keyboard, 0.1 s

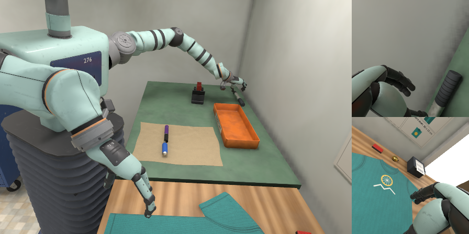R -66 320 275, 0 100 0, 87 0 -49, 81, tips 13 -10 103, 18 89 104, 3 90 105. L 390 460 1184, 28 85 44, -95 31 1, 38, tips 12 -14 105, 18 -65 105, 4 -65 106. Base. Camera 1357, 3 49 87, 100 -6 0

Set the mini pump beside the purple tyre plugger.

L> d5 f8 w5 q1
